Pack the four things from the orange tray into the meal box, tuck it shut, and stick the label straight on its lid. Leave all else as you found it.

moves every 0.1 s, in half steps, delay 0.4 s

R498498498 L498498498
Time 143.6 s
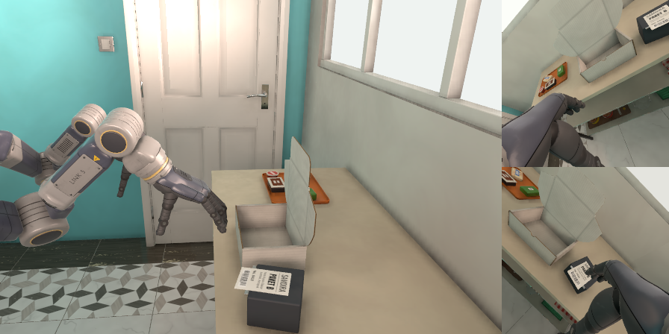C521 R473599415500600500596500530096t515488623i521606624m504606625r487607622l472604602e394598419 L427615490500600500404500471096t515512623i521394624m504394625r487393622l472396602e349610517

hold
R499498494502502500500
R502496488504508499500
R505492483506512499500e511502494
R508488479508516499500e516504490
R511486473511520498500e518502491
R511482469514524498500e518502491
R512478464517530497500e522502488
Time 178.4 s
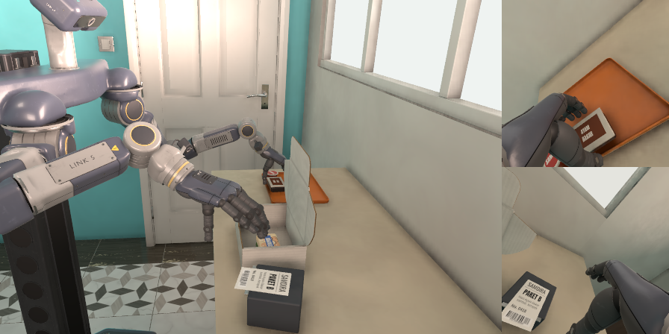C521 R496595404533594491590466474096t515488623i521606624m504606625r487607622l472604602e402569358 L528645581500600500401500488074t515498625i521409625m504409625r487408622l473407608e429620582

hold
hold
L498498498
hold
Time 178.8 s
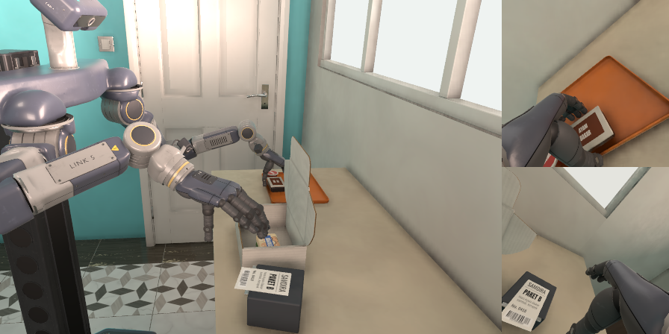C521 R496595404533594491590466474096t515488623i521606624m504606625r487607622l472604602e402569358 L528646581500600500401500488074t515498625i521409625m504409625r487408622l473407608e428620582

hold
L498500500
hold
Lt500497500i500504500m500504500r500504500l500504501
Lt500496500i500505500m500505500r500505500
Li500505500m500505500r500505500l500505501
Lt500496500i500505500m500505500r500505500l500506500
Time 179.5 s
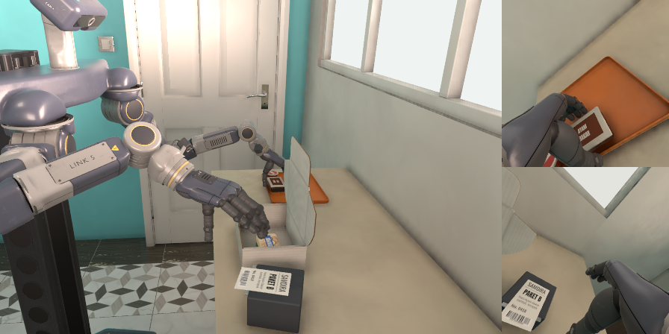C521 R496595404533594491590466474096t515488623i521606624m504606625r487607622l472604602e402569358 L528646581500600500401500488074t515498625i521409625m504409625r487408622l473407608e428620582

Lt500496500i500505500m500505500r500505500l500506500
Lt500496500i500505500m500505500r500505500l500505500
Lt500496500i500505500m500505500r500505500l500505500
Lt500496500i500505500m500505500r500505500l500505500
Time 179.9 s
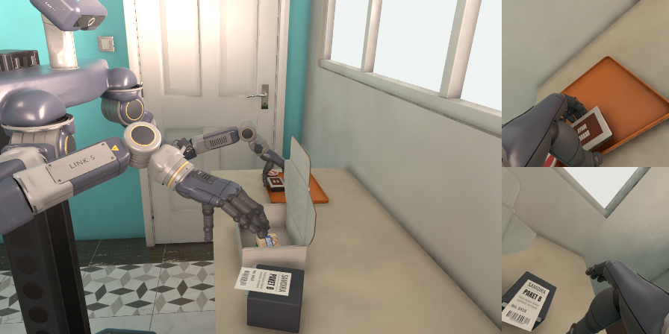C521 R496595404533594491590466474096t515488623i521606624m504606625r487607622l472604602e402569358 L528646581500600500401500488066t515495625i521414625m504414625r487413622l473413609e428620582

Lt500496500i500505500m500505500r500505500l500505500
Lt500495500i500505500m500505500r500505500l500505500
Lt500499500i501500500m500505500r500505500l500505500
Li501500500m501500500r500501500l500503500
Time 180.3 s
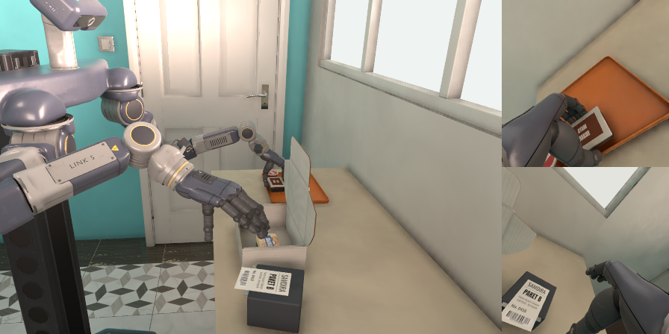C521 R496595404533594491590466474096t515488623i521606624m504606625r487607622l472604602e402569358 L528646581500600500401500488057t515492625i521421625m504420625r487420622l473420609e428620582

Lt500494500i500502500
Lt500489499i500505499m500501499r500501500
L498494500
L498470500t500490499i500506499m500504499l500501500
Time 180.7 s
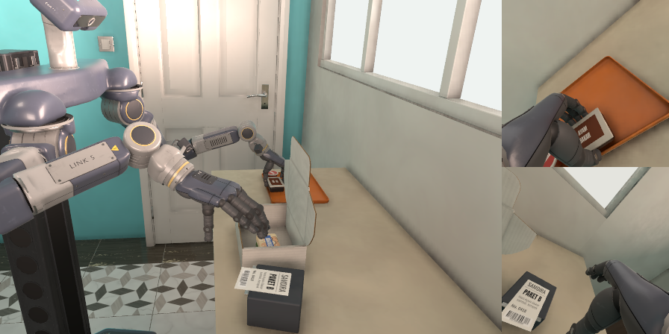C521 R496595404533594491590466474096t515488623i521606624m504606625r487607622l472604602e402569358 L528646581500600500401500488052t515492625i521424625m504425625r487424622l473427609e428620582

L498442498
L490424484
L482422464m500503500l500501500
L469440432
L456464399e506508489
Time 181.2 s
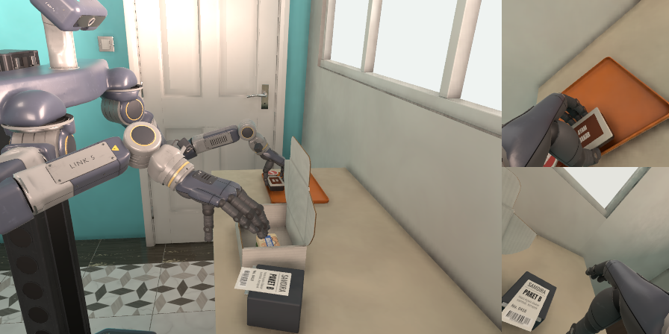C521 R496595404533594491590466474096t515488623i521606624m504606625r487607622l472604602e402569358 L528644581500600500401500488050t515489624i521424625m504424625r487423622l472427609e429619583

L450478384e509512481
L451480382e516510476
L453480381e527504472
L457480381e540500468
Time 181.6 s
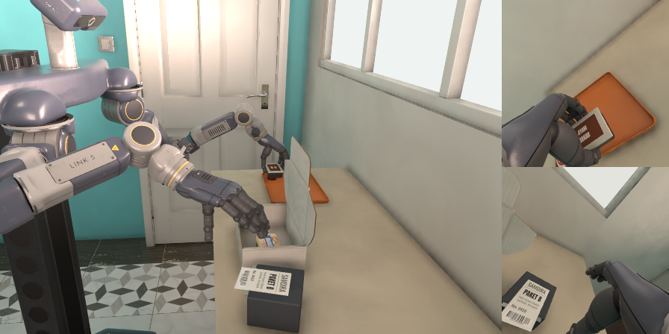C521 R496595404533594490590466474096t515488623i521606624m504606625r487607622l472604602e402569358 L524628572501600500401501488050t515490624i521424625m504424625r487424622l472428609e432617584

L468482379e555492463
L480482375e568482457
L495482373e576472446
L505484375e578468434
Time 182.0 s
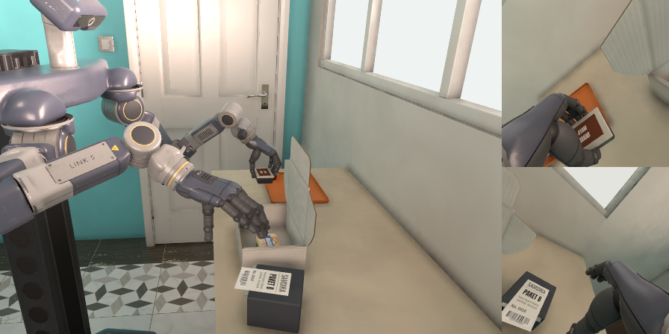C521 R496595404533594490590466474096t515488623i521606624m504606625r487607622l472604602e402569358 L514624546501600501401501488050t515490624i521424625m504424625r487424622l472428609e435619579

L513486374e574464423
L518490381e562466419
L514518405e533486439
L509548437
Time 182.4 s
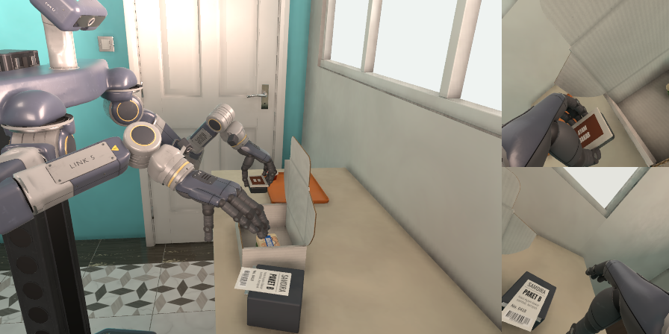C521 R496595404533594490590466474096t515488623i521606624m504606625r487607622l472604602e402569358 L509620519501600501401501488050t515490624i521424625m504424625r487424622l472428609e449615569

L505568472t499490500r501503499
L499576496
L497576508498500500500
L497572506e467530513
